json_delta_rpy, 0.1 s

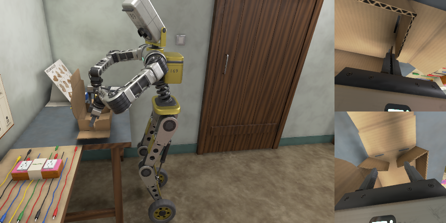R 410 -83 87, 3 0 -100, -100 0 -3, 74. L 419 152 47, 39 0 -92, -1 100 0, 3. Base. Camera 193 1317 657, -17 -89 -41, -99 16 5

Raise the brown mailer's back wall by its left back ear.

{"right": {"grip": 0.68}, "left": {"grip": 0.04}}
